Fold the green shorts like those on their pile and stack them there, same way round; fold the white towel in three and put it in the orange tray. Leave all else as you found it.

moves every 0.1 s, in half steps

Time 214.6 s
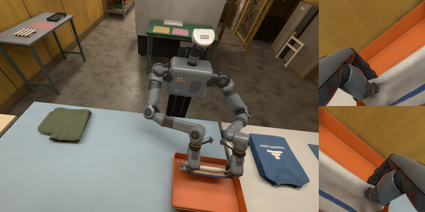C548 R564710320500600501489501401002t517534624i524552625m506553626r487548621e502689403 L614710314500600500511500599004t515468623i524448625m506447625r487452621e665688411

R497528469e500492493 L497528469
R497526469 L496526471
R495526468 L497526469
R496526471 L497528472
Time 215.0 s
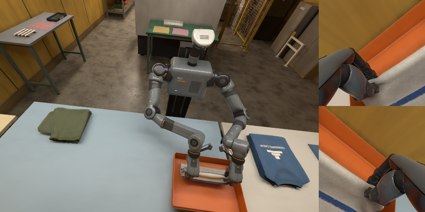C548 R563716313500600501489501401002t517534624i524552625m506553626r487548621e504687401 L613716308500600500511500599004t515468623i524448625m506447625r487452621e662689408

R496528471e498484489 L497528472
R496528471e495478487 L497530472
R495530472e502484489 L496530473
R496530473 L496530473
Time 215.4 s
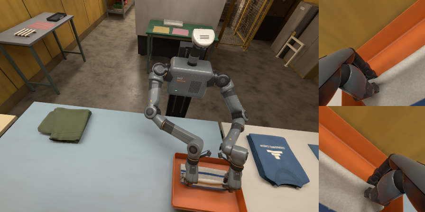C548 R562723307500600501489501401002t517534624i524552625m506553626r487548621e504684399 L613723302500600500511500599004t515468623i524448625m506447625r487452621e658689405

R497530476 L497532476
R497526479 L499528480
R498522482 L500522483
R499518487 L499518487
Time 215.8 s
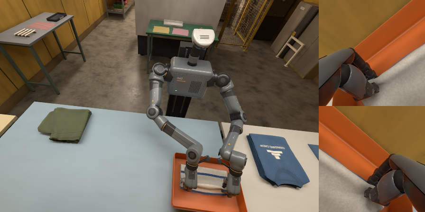C548 R562728303500600501489501401002t517534624i524552625m506553626r487548621e507683398 L612729297500600500511500599004t515468623i524448625m506447625r487452621e654690402

R498512492 L499512494
L499504497
hold
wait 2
R499502502 L502502501
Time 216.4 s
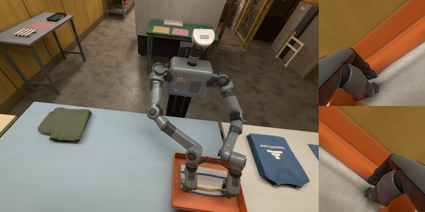C548 R562729302500600500489500401002t517534623i524552625m506553626r487548621e508683398 L612729297500600500511500599004t515468623i524448625m506447625r487452621e653690402

R500502507 L503502507
R501504510 L502502511
R499506512 L502504511
R501506510 L502506511
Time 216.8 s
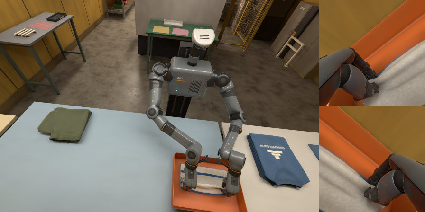C548 R562730304500600500490500401002t517534623i524552625m506553626r487548621e507684399 L612730299500600500511500599004t515468623i524448625m506447625r487452621e654690403

R501508510 L502508508
R501510510 L502510508
R500510507 L502510508
R500510507 L502510508
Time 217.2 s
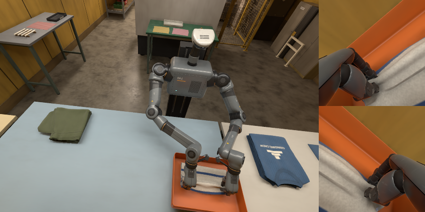C548 R562731306500600500490500401002t517534623i524552625m506553626r487548621e506686400 L612731300500600499511501599004t515468623i524448625m506447625r487452621e655691405

R500498500 L500500500
hold
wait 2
L500500500
hold
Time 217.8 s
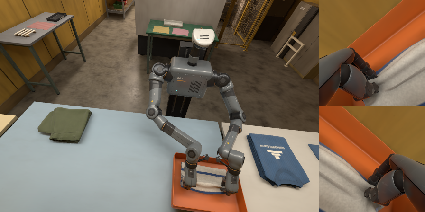C548 R562731306500600500489500401002t517534623i524552625m506553626r487548621e506686400 L612731300500600500511500599004t515468623i524448625m506447625r487452621e655691405

R498502499t505538482i498476489m500485492r500501500 Lt506461482i498526487m500513493r500499500
R498504499t502522492i499491496m500497496r499510501 L501502498t504476491i499510495m500501497r499490502
R499504497t500494500i501514501m500513500r498521502 L501504498t502503499i501486500m500487499r498476502
R499506494t499478500i502526500m500524500r497528500 L501506496t501520501i502475500m500476500r498474501
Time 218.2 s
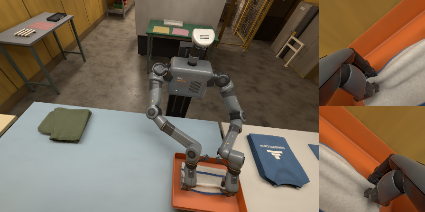C548 R562731305500600500489500401013t517532623i525560626m506562626r486563623e507686400 L613731300500600500511500599013t517469623i525439626m506438625r486435623e655691405

R499504494t500476500i502524499m500520499r498520499 L500504493t500523500i502478499m500479499r498483499
R499504494t500478499i502519498m500516498r499509499 L498504492t500521499i502481498m500484499r499491498
R499502494t500486498i501507498m500507498r499506499 L499502494t500513499i501492499m500493500r499494498
R501500496t500491498i500501499 L499500494t500508499i500498500m500498500
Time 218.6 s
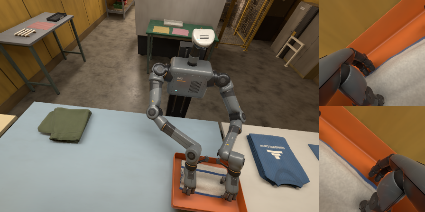C548 R562732304500600500490500401057t517508622i527582624m506581624r485579621e507685399 L612732299500600500511500599058t517493623i527418624m506418625r485421621e654691404

R502500494t500495499i500499500 L499498494
R500502493t500498500 L499500494t500501500r500499500
R499502494t500501501 L499502494t500496501
R501500496t500503501 L499502494t500493501
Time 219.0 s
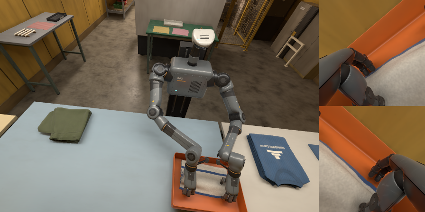C548 R562732303500600501490501401060t517505622i527581624m506581624r484581621e508684399 L612732297500600500511500599058t517493623i527419625m506419624r484419621e653691403

R500500493t500505501 L499502494t500493501
R500502493t500505501 L500504493t500494500
R499502494t500506501 L500504493i500502500m500501500r500503500
R499502494 L499504494t501490499i500506499m500503500r501506500
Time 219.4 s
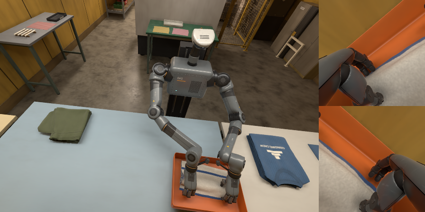C548 R562732301500600501490501401055t517510624i527581624m506581624r484581621e509683398 L612733296500600500511500599051t517487623i527420625m506419624r485421621e652691402

R500502493t500505500 L497502493t501486499i499509499m500505500r501506500
R498504492t500504500 L498502492t501490499r500505500
Rt500504500 L500502493t500496500m500504500r500505500
R499502497 Li500502500m500504500r501506500
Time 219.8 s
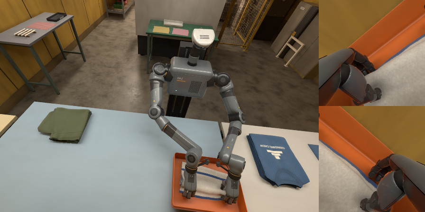C548 R562732300500600501490501401052t517513624i527581624m506581624r484581621e510683398 L612733295500600500511500599034t517477623i526428624m506425624r485428621e651690401

Lt500501500
Lm500502500r500504500
Lm500502500
Lt500501500m500501500
Rt501501500 L500502500r500501500
R501500498t500504500i500496500m500497500r500496500 L500500500t500496500i500503500m500502500
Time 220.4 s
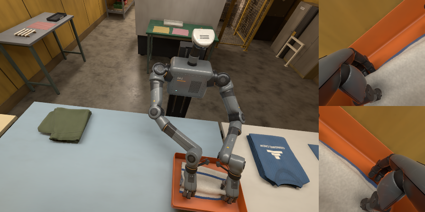C548 R562732300500600501490501401051t517513624i527581624m506581624r484581621e510683398 L612733295500600500511500599033t517478623i526429624m506428624r486433621e651690401

R501494498t500509500i499490500m500491500r501491500 L497494501t501483497i499510499m500506499
R506488499t500512500i499488500m500488500r501488500 L496488499t503470491i499517496m500510498r500501500
R507482500t500511500i499489500m500489500r501489500 L493478500t504466486i498520493m500512496r500503500
R509476501t501504499i500498500m500499500r500495500 L492472502502500501500t503473488i499518494m500511497r500505500
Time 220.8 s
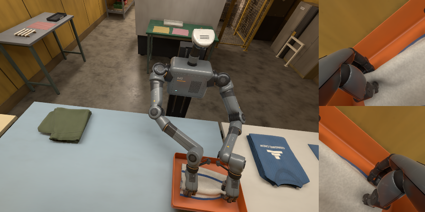C548 R563729300500600500490500401027t516525624i525568625m506569624r486568621e511682397 L611730295500600500511500599010t518463620i525437623m506435623r486435621e651690401

R507472504502500501500t500499500i500500501m500500501 L494468506504500501500t503477490r500505500
R504470512507500500500t500503500i500498500m500497500r500498500 L496468509508500498500t502480492i499516495r500504500
R503472524511500498500t501512497i499492498m500496499r500496500 L499470516511500498500t502483494i499514496m500507498r500504500
R503476531513500499500t500501500i500498500m500499500r500498500 L502476523513500499500t501489497i499510498m500506499r500504500
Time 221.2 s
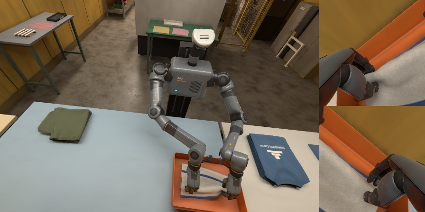C548 R564723304501600506490506401017t517531622i525564624m506567624r486565621e510681396 L610723298501600506510494599010t518464621i525437624m506437624r486440621e652687399

R503488536514500500500t500501500i500499500m500499500 L503486528516500498500t500494499i499508499m500504500
R504496537516500498500t501512497i499493498m500496499r500501500 L504494529516500498500t500496500i499506499r500503500
R504502537514500497500t500498501i500499500m500499500e491504503 L504502529513500499500t499497500i500505499r500503500
R504506537513500499500t500496502i500503501m500500501e483498500 L503506531513500499500t499497499i500504499
